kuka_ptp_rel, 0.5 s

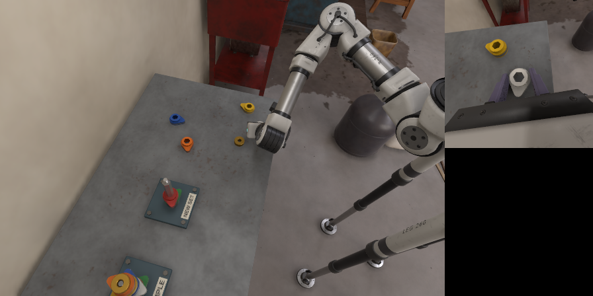R joints 28 105 -117 128 -113 104 159, 643 35 18, 39 -63 -67, -85 -53 0, 43. Torso joints 598. Base. Camera 448 601 753, 29 -46 -84, -82 -58 4

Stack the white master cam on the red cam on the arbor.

PTP_REL {A1 -1.36, A2 6.39, A3 7.97, A4 3.39, A5 1.09, A6 -1.71, A7 -10.47}
GRIP(33.3)
